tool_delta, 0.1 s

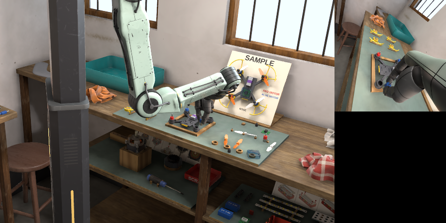R 185 751 1691, -3 100 6, -43 -6 90, 2, tips 19 40 148, 22 68 150, 8 54 76, -14 51 67. Base. Camera 838, 2 40 92, 100 -6 0

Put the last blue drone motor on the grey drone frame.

R512511506499501500498t502516495i503483494m500500500r500500500 B500500500
